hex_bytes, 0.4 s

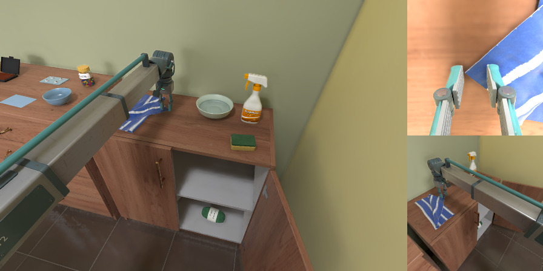R -164 537 828, -4 100 1, -98 -4 20, 28. Base. Camera 1360, 2 65 76, 100 -3 0

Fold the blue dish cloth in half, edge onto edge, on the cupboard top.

7FF80083E800800800FFF800800800
